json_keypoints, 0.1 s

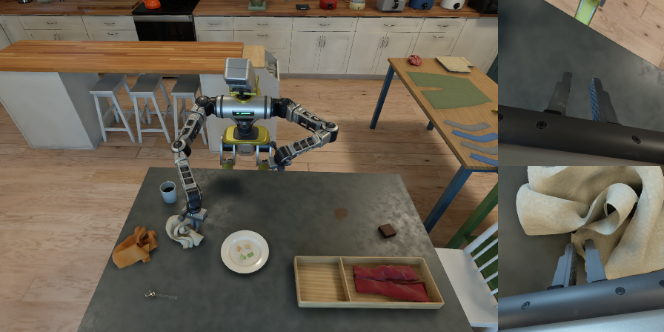R 614 -206 14, 13 -3 -99, -30 -95 -1, 13. L 335 184 172, -49 -10 -87, -26 96 4, 26. Base. Camera 1451 108 1210, -73 -4 -68, -5 100 -1
{"right": {"points": [598.5, -202.1, 133.2, 618.7, -190.5, 14.4, 608.9, -221.8, 14.2]}, "left": {"points": [393.5, 195.4, 276.1, 329.1, 206.0, 172.9, 341.2, 161.6, 171.0]}, "base": [0.0, 0.0, 0.000]}

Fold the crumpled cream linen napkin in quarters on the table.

{"right": {"points": [597.6, -206.1, 129.3, 617.3, -195.1, 10.4, 607.7, -225.0, 10.2]}, "left": {"points": [394.0, 194.9, 276.2, 329.5, 205.5, 173.0, 341.6, 161.2, 171.1]}}
